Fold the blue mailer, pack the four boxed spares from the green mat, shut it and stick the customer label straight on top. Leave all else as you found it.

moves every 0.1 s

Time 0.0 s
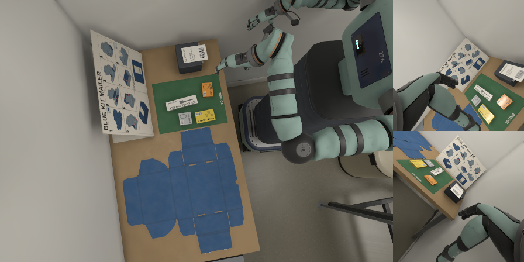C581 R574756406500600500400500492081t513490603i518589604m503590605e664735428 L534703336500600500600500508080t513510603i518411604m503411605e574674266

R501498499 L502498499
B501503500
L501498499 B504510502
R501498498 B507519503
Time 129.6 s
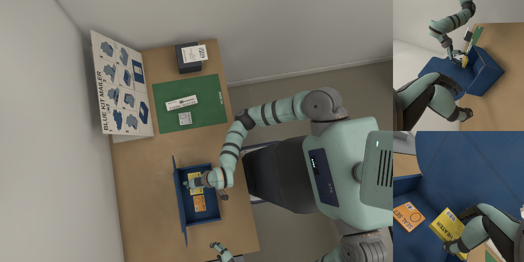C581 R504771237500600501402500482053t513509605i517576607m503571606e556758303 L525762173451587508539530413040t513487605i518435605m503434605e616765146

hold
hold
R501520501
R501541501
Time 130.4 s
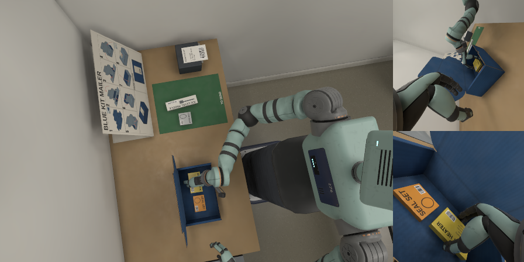C581 R504793238500600500402500482053t513509605i517576607m503571606e560762308 L525762173451587508539530413040t513487605i518435605m503434605e616765146

R501507501
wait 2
Rt499507499m501493499
Rt500502500m500498500
Rt500499500m500501500
Rt500499500i500502500m500501500
Rt500498500i500503500m500502500
Rt500498500i500503500m500502500
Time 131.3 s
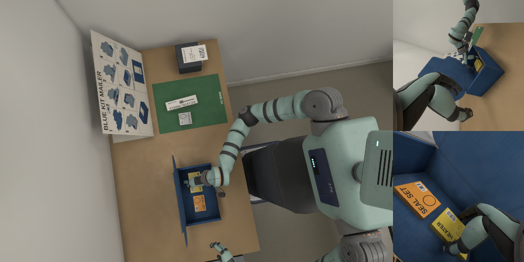C581 R504794238500600500402500482057t513506605i517578607m503573606e561762308 L525762173451587508539530413040t513487605i518435605m503434605e616765146

Rt500493500i500505499m500507500
Rt500492500i500506499m500507500
Ri500505499
hold
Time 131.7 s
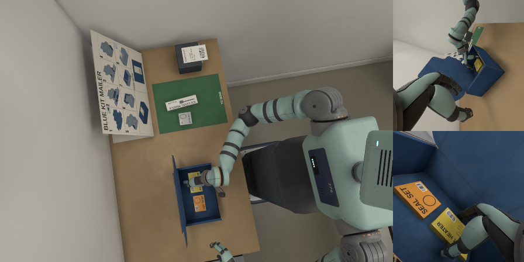C581 R504794238500600500402500482071t513499605i518585606m503580606e561762308 L525762173451587508539530413040t513487605i518435605m503434605e616765146

R501494501i500499500e496497501
R502475501i500498500e494494499
R503456502500501500500i500497500e493494494
R503452508500504500500
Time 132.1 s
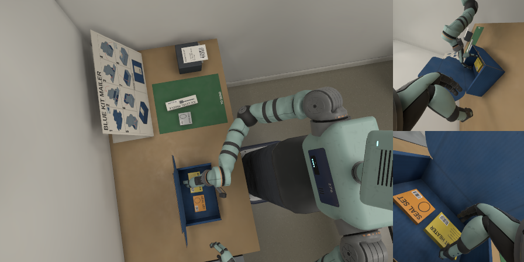C581 R505784238500600500401500483071t513498605i517582606m503581606e559760307 L525762173451587508539530413040t513487605i518435605m503434605e616765146

R504456515500508500500
R503467525500513500500
R501479534501517500500
R499489540501519499500e510508501
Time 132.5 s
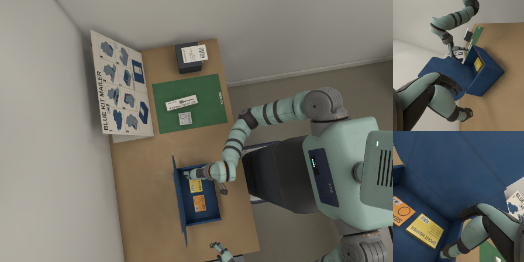C581 R505770248500600499400500501071t513498605i517581606m503581606e561762305 L525762173451587508539530413040t513487605i518435605m503434605e616765146

R496495544500519499500
R495498545501519500500
R495499545501520500500
R494500544501520500500
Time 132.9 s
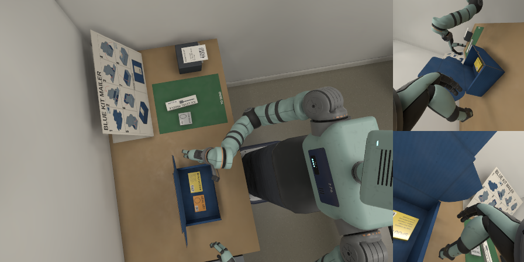C581 R503769267500600499405501530071t513498605i517581606m503581606e566766307 L525762173451587508539530413040t513487605i518435605m503434605e616765146

R494502544501519500500e505504508
R493505544501519500500e503502512
R491506544501519500500e502501511
R490506543501519500500e501499510
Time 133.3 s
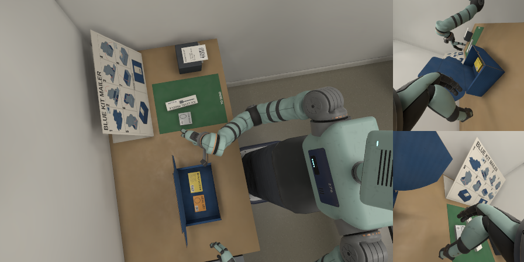C581 R499771286500600499417501556071t513498605i517581606m503581606e568767311 L525762173451587508539530413040t513487605i518435605m503434605e616765146

R491507543501519500500e500498510
R492506543500519500500e498498511
R491506542500519501500e497497511
R491506542501519501500e495495511
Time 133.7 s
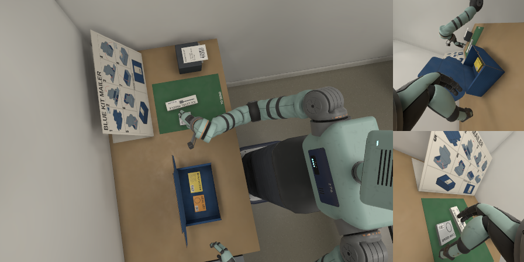C581 R494774304500600499437501577071t513498605i517581606m503581606e568767315 L525762173451587508539530413040t513487605i518435605m503434605e616765146

R491505543501519500500e494493511
R491506542501519500500e492492511
R491507541501518500500
R492511537500516501500
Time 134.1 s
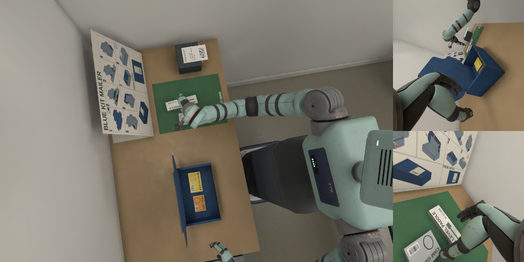C581 R489778323501600500461501592071t513498605i517581606m503581606e565763320 L525762173451587508539530413040t513487605i518435605m503434605e616765146

R494514531500514501500
R497509518
R500501505501502500500
hold
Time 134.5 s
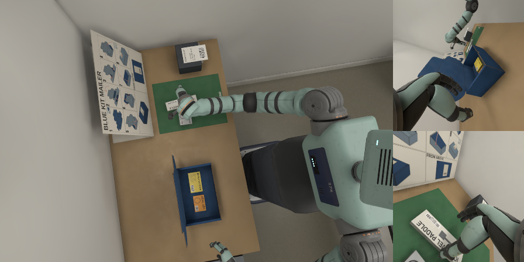C581 R487782332501600500474500597071t513498605i517581606m503581606e563762323 L525762173451587508539530413040t513487605i518435605m503434605e616765146

hold
hold
R501499500
hold
R501499499
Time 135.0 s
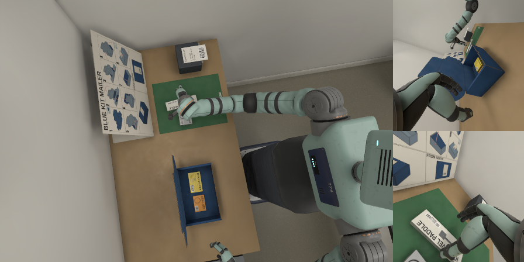C581 R487782331500600500474500597071t513498605i517581606m503581606e563762323 L525762173451587508539530413040t513487605i518435605m503434605e616765146

R501499499
hold
hold
R502513500t500505500i500497500m500496500
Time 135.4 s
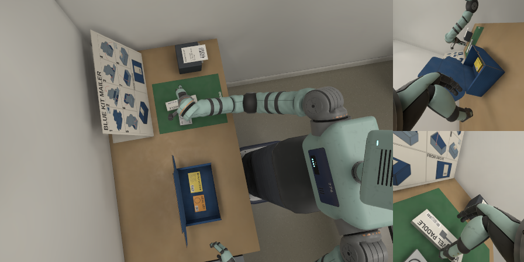C581 R487783331500600500474500596070t513498605i517581606m503581606e563762322 L525762173451587508539530413040t513487605i518435605m503434605e616765146

R502527501e507502511
R502527501i500497500m500496500
R501520501t500504500i500497500m500495500
R501511501499500501500t500504500m500495500
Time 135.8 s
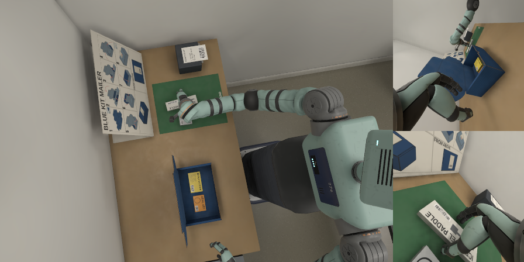C581 R488794331501600500474500597059t513504605i517577606m503575606e566763326 L525762173451587508539530413040t513487605i518435605m503434605e616765146

Rt500504500i500497500m500495500
Rt500504500m500495500
Rt500504500i500498500m500495500
Rt500504500i500497500m500495500
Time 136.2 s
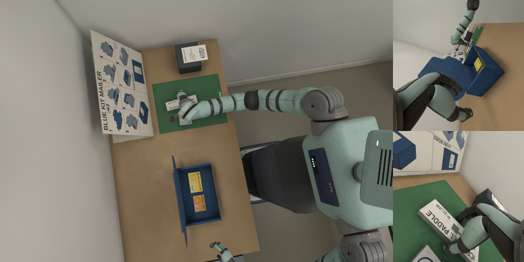C581 R488794331500600500474500597050t513509605i517574606m503569606e566763326 L525762173451587508539530413040t513487605i518435605m503434605e616765146

Rt500504500m500494500
Rt500504500i500498500m500494500
Rt500504500i500497500m500494500
Rt500499500m500499500
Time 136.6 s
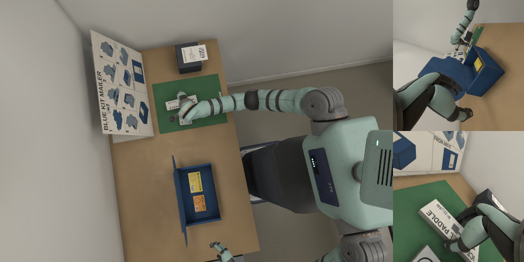C581 R488794331500600500474500597043t513511605i517571606m503563606e566763326 L525762173451587508539530413040t513487605i518435605m503434605e616765146

Ri500497500
Ri500497499m500500499
Ri500496500
Ri501495500
Ri501495500
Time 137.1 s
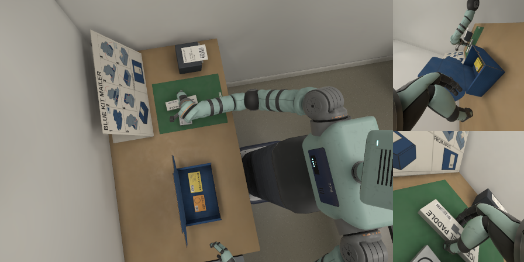C581 R488794331500600500474500597042t513510605i518565606m503564605e566763326 L525762173451587508539530413040t513487605i518435605m503434605e616765146

Ri500494500
Ri500494500
Rt500502500i500499500
Rt500507499i500498499m500498499
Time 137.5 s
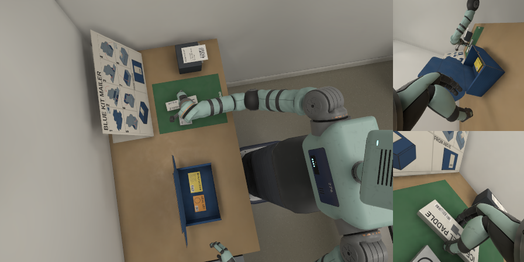C581 R488794331500600500474500597041t513509605i518562606m503563605e566763326 L525762173451587508539530413040t513487605i518435605m503434605e616765146

Rt500512499i500496499m500497500
Rt500512499i499493499m500497500
hold
Rt501511499i500491499m500495499
Ri500491498
R501495499500499500500
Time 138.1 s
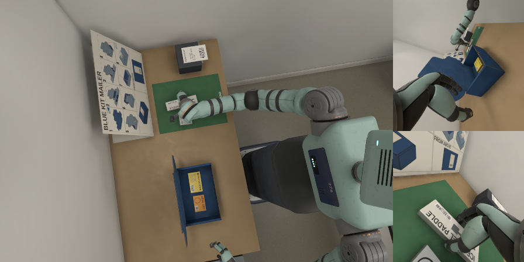C581 R488794331500600500474500597038t513512605i518561606m503562605e566763326 L525762173451587508539530413040t513487605i518435605m503434605e616765146

R502478494500496500500
R503462488500493500500
R506461478500488500500e497501490
R508468468501484500500e500503489
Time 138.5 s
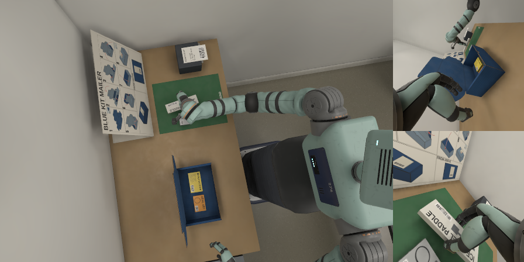C581 R489782326500600499463500593038t513511605i518561605m503562605e566764323 L525762173451587508539530413040t513487605i518435605m503434605e616765146

R510478460501482500500e502505486
R512486456500482499500e504506484
R512489454499482499500e504506483
R512489454499482500500e503505483
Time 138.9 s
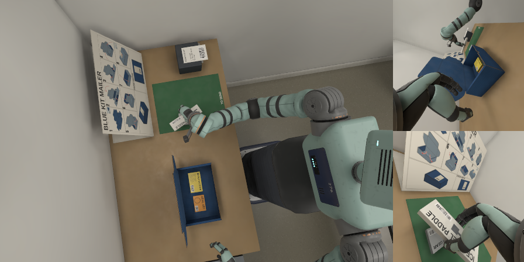C581 R493775307500600500439500579038t513511605i518561605m503562605e568766316 L525762173451587508539530413040t513487605i518435605m503434605e616764146

R513488454500482500500e502504483
R513488454500482500500e500502483
R512489454500481500500e499500483
R511490454499481499500e498499484
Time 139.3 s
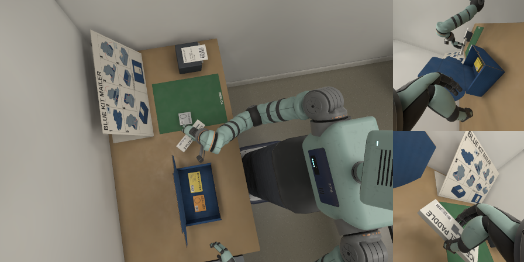C581 R498770289499600501421499562038t513511605i518561605m503562605e568768309 L525762173451587508539530413040t513487605i518435605m503434605e616765146

R510492454499482499500e496497486
R509494453499482500500e494496488
R508496453499482500500e492494491
R507498452500482500500e489492492
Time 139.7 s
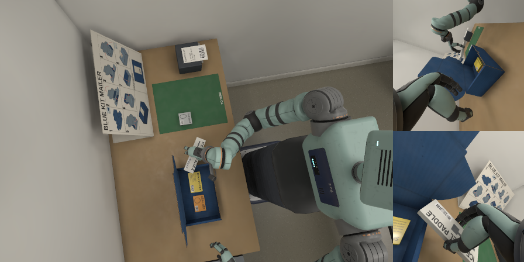C581 R503768267500600500407500537038t513511605i518561605m503562605e566766303 L525762173451587508539530413040t513487605i518435605m503434605e616765146

R507499452500481500500e486489494
R507498453499481500500e479483500
R506498453498482500500e472475504
R505501454499482499500e475475499
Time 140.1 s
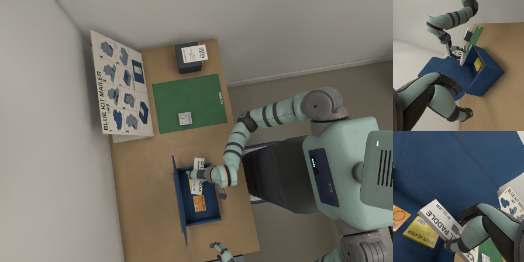C581 R506768243499600501400499506038t513511605i518561605m503562605e557759301 L525762173451587508539530413040t513487605i518435605m503434605e616765146

R503506455499482499500e481480492
R501509458499483500500
R499505475499489500500
R499500493
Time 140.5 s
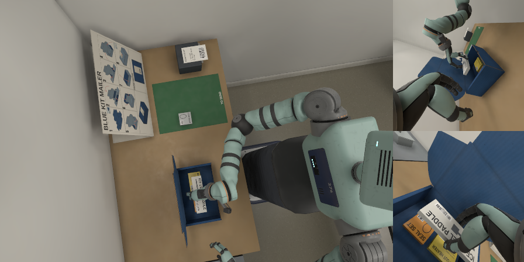C581 R507771226500600501402500483038t513511605i518561605m503562605e552752297 L525762173451587508539530413040t513487605i518435605m503434605e616765146

hold
R501498503498500500500
hold
hold
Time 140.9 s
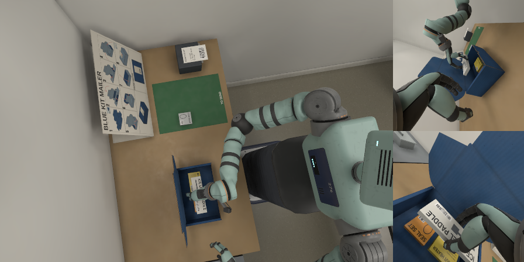C581 R507771226500600500402500482038t513511605i518561605m503562605e552752298 L525762173451587508539530413040t513487605i518435605m503434605e616765146

hold
hold
hold
R501498502
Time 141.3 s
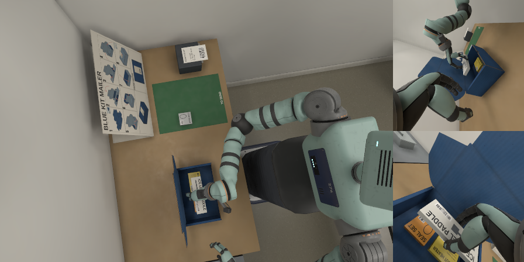C581 R506771226500600500402500482038t513511605i518561605m503562605e552752298 L525762173451587508539530413040t513487605i518435605m503434605e616765146

hold
hold
hold
R500518501
R500537501
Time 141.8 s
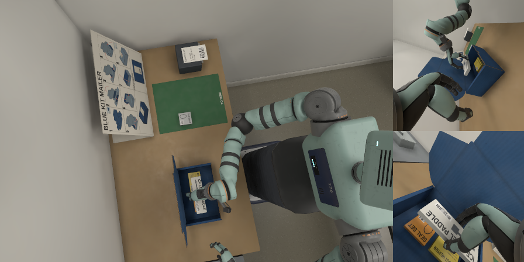C581 R506774226500600500402500482038t513511605i518561605m503562605e552753298 L525762173451587508539530413040t513487605i518435605m503434605e616765146

R500538502
R500531502
R501522502500500500500e502502503
R501514501e500500502
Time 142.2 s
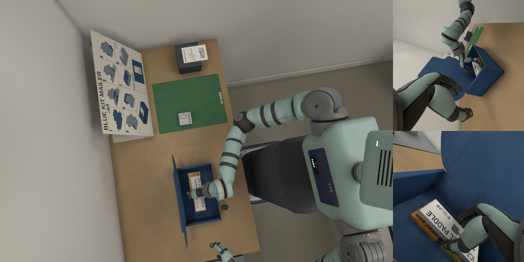C581 R506789226500600500402500482038t513511605i518561605m503562605e554756300 L525762173451587508539530413040t513487605i518435605m503434605e616765146

R501506501
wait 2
Rt501509499i500495499m500497499
Rt500503500i500498500m500499500
Rt500499500i500501500m500501500
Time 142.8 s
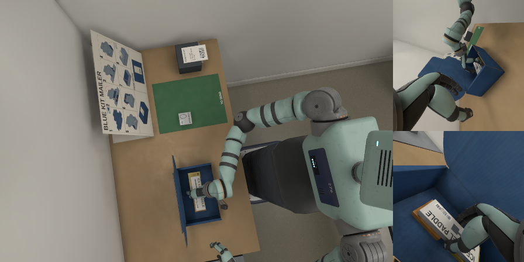C581 R506791226500600500402500482039t513510605i518562605m503562605e555756301 L525762173451587508539530413040t513487605i518435605m503434605e616765146

Rt500499500i500501500m500501500
Rt500498500i500502500m500502500
Rt500498500i500502500m500503500
Rt500495500i500507500m500507500
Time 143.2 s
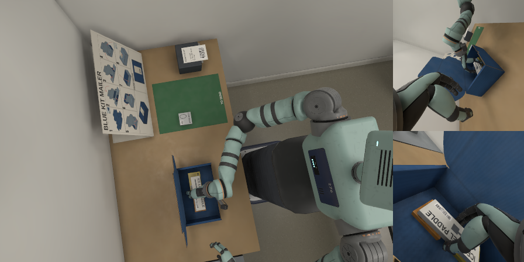C581 R506791226500600500402500482044t513508605i518564605m503565605e555756301 L525762173451587508539530413040t513487605i518435605m503434605e616765146

Rt500491500i500513500m500512500
Rt500487500i500516500m500516500
Rt500485498i500517499m500517500
Rt500491499
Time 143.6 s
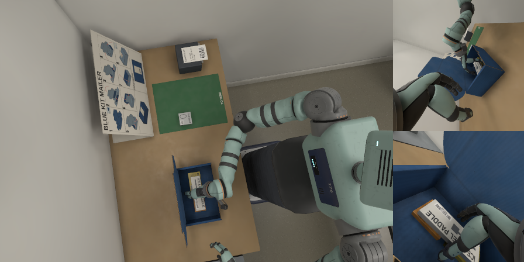C581 R506791226500600500402500482074t513495605i518582606m503581606e555756301 L525762173451587508539530413040t513487605i518435605m503434605e616765146

hold
hold
hold
R501495501
R502477501
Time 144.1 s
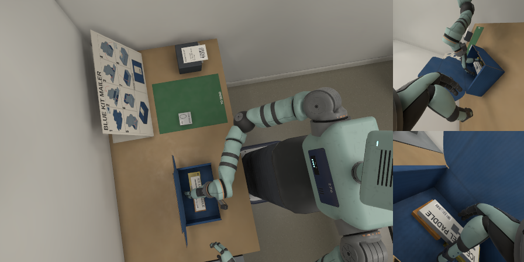C581 R506791226500600500402500482081t513491604i518587605m503587605e555756301 L525762173451587508539530413040t513487605i518435605m503434605e616765146

R502459503
R504455511
R504460521e496496510
R502472533e498498521
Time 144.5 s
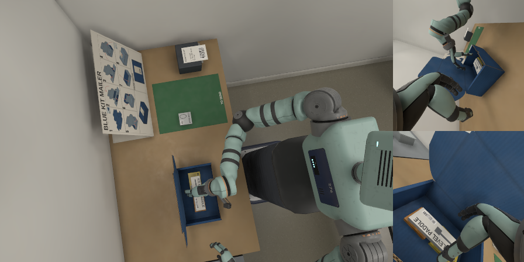C581 R507773231500600500402500482081t513491604i518587605m503587605e553754302 L525762173451587508539530413040t513487605i518435605m503434605e616765146

R499483542e501501530
R496492548501501500500e504502536
R494497550
R494498550
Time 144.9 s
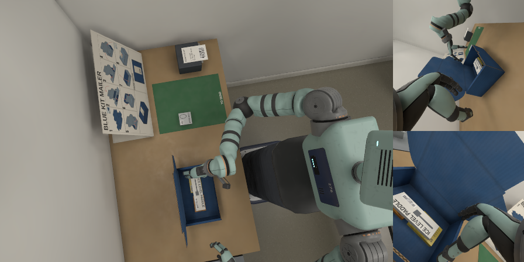C581 R505769250500600500401500483081t513491604i518587605m503587605e555755318 L525762173451587508539530413040t513487605i518435605m503434605e616765146

R494498550
R494499550
R493500549
R491504548
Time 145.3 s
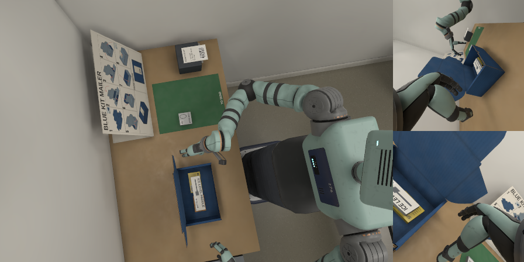C581 R502769272500600500401500483081t513491604i518587605m503587605e560753336 L525762173451587508539530413040t513487605i518435605m503434605e616765146

R490508548500501500500
R490510547
R490510546
R490510547
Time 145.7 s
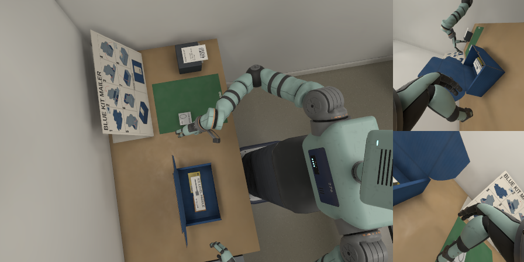C581 R497774293500600500401500483081t513491604i518587605m503587605e568751350 L525762173451587508539530413040t513487605i518435605m503434605e616765146

R490511546
R491515541
R493518533
R496511519
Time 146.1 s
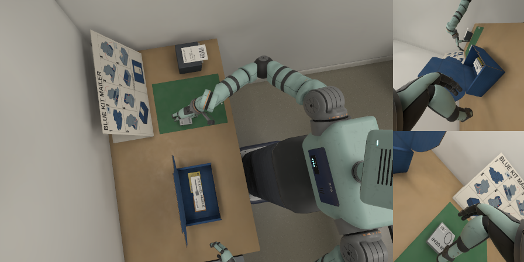C581 R492781311500600500401500483081t513491604i518587605m503587605e575749357 L525762173451587508539530413040t513487605i518435605m503434605e616765146

hold
R501499500
hold
hold
